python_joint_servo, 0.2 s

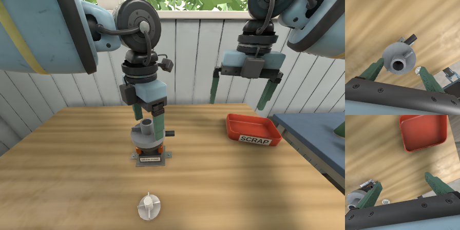R joints 154 42 -91 93 -67 106 -101, 513 -229 187, 1 0 -100, -41 -91 0, 110. L joints 156 11 -100 82 -60 91 9, 511 8 142, 0 1 -100, -86 -51 0, 91. Torso joints 271. Base. Camera 242 -14 350, 82 -13 -56, -16 -99 0
right.servo_j([2.696, 0.729, -1.590, 1.630, -1.168, 1.854, -1.759])
right.gripper.move(0.110)
left.servo_j([2.722, 0.185, -1.747, 1.431, -1.046, 1.588, 0.164])
left.gripper.move(0.091)
torso.move(0.271)
base.move(0.000, 0.000, 0.000)

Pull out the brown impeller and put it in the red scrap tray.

right.servo_j([2.697, 0.729, -1.589, 1.630, -1.167, 1.855, -1.758])
left.servo_j([2.705, 0.239, -1.737, 1.531, -1.074, 1.567, 0.201])
